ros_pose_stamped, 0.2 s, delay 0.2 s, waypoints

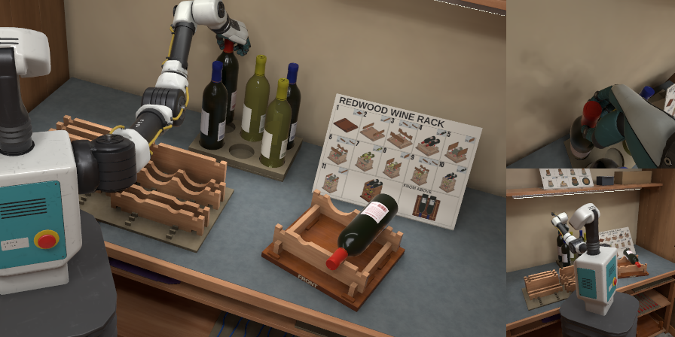R 622 -630 321, 45 3 -89, 7 -100 0, 22, tips 15 32 123, 25 68 125, 5 70 125, -12 77 122, -28 79 109. Base. Camera -1091 -21 1262, 73 -32 -61, -33 -94 10
pose: {position: {x: 0.6225, y: -0.6304, z: 0.3209}, orientation: {x: -0.972, y: -0.033, z: -0.232, w: 0.008}}
gripper: {position: 0.0220}
thumb: {thumb_x: 0.0147, thumb_y: 0.0322, thumb_z: 0.1233}
index: {index_x: 0.0250, index_y: 0.0680, index_z: 0.1249}
middle: {middle_x: 0.0047, middle_y: 0.0703, middle_z: 0.1248}
ring: {ring_x: -0.0122, ring_y: 0.0770, ring_z: 0.1219}
little: {little_x: -0.0278, little_y: 0.0788, little_z: 0.1090}
base: {forward: 0.0000, left: 0.0000, turn_left: 0.000}

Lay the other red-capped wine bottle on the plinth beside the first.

pose: {position: {x: 0.6506, y: -0.5839, z: 0.3279}, orientation: {x: -0.968, y: -0.097, z: -0.232, w: 0.020}}
gripper: {position: 0.0074}
thumb: {thumb_x: 0.0198, thumb_y: 0.0635, thumb_z: 0.1084}
index: {index_x: 0.0226, index_y: 0.0537, index_z: 0.1206}
middle: {middle_x: 0.0051, middle_y: 0.0540, middle_z: 0.1182}
ring: {ring_x: -0.0122, ring_y: 0.0777, ring_z: 0.1218}
little: {little_x: -0.0277, little_y: 0.0787, little_z: 0.1090}
base: {forward: 0.0005, left: 0.0002, turn_left: 0.000}
